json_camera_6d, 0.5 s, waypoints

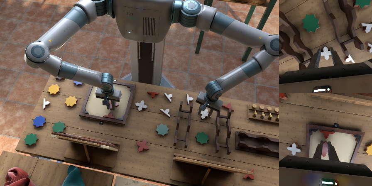R -162 81 1566, 1 53 85, -98 -18 13, 21. L 365 121 1545, 1 53 85, -88 -41 26, 41. Base. Camera 1429, -1 -53 -85
{"right": {"position": [-0.162, 0.081, 1.566], "rotation": [-0.220, 0.827, -0.517, -0.975, -0.180, 0.127], "gripper": 0.021}, "left": {"position": [0.365, 0.121, 1.545], "rotation": [-0.484, 0.743, -0.463, -0.875, -0.407, 0.261], "gripper": 0.041}, "base": [0.000, 0.000, 0.000]}

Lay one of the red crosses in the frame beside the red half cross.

{"right": {"position": [-0.163, 0.083, 1.568], "rotation": [-0.213, 0.831, -0.513, -0.977, -0.178, 0.117], "gripper": 0.011}, "left": {"position": [0.366, 0.121, 1.545], "rotation": [-0.484, 0.743, -0.463, -0.875, -0.407, 0.261], "gripper": 0.041}, "base": [0.000, 0.000, 0.000]}
